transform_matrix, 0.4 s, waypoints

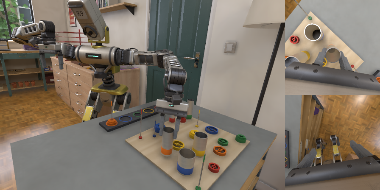R 312 -139 263, 0 0 -100, 0 -100 0, 110. L 522 569 105, 28 -1 -96, -4 -100 0, 41. Base. Camera 1043 619 427, -91 -27 -32, -30 95 4
right matrix: 1.000 -0.001 0.000 0.312 -0.001 -1.000 0.002 -0.139 0.000 -0.002 -1.000 0.263; gripper: 0.110
left matrix: 0.960 -0.042 0.277 0.522 -0.040 -0.999 -0.014 0.569 0.277 0.003 -0.961 0.105; gripper: 0.041
base: 0.000 0.000 0.000

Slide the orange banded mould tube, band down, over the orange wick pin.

right matrix: 1.000 -0.001 0.000 0.312 -0.001 -1.000 0.002 -0.139 0.000 -0.002 -1.000 0.264
left matrix: 0.959 -0.056 0.278 0.520 -0.053 -0.998 -0.018 0.565 0.279 0.002 -0.960 0.163; gripper: 0.031
